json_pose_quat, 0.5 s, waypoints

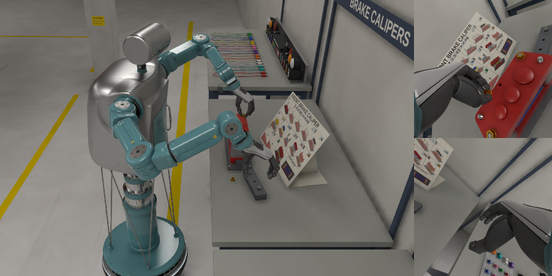R 577 -393 318, 0 0 -100, 98 17 0, 59, tips 15 10 125, 24 84 125, 6 84 125. L 486 239 195, 0 0 -100, -99 15 0, 10, tips 15 -33 124, 23 -58 125, 6 -60 125. Base. Camera 567 -1403 1074, -13 84 -53, 99 16 1
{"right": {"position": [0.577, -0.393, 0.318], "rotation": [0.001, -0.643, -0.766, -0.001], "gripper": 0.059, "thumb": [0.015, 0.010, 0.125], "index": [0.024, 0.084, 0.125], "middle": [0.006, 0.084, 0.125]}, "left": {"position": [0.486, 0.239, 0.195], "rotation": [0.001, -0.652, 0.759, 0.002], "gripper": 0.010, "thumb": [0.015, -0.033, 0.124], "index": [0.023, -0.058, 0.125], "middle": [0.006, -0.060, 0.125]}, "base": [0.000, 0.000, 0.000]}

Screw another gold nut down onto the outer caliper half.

{"right": {"position": [0.578, -0.393, 0.319], "rotation": [0.001, -0.640, -0.769, -0.003], "gripper": 0.058, "middle": [0.007, 0.085, 0.125]}, "left": {"position": [0.487, 0.240, 0.194], "rotation": [0.000, -0.652, 0.758, 0.002], "gripper": 0.000, "thumb": [0.013, -0.040, 0.121], "index": [0.023, -0.056, 0.125], "middle": [0.006, -0.053, 0.123]}, "base": [0.029, -0.091, 0.119]}
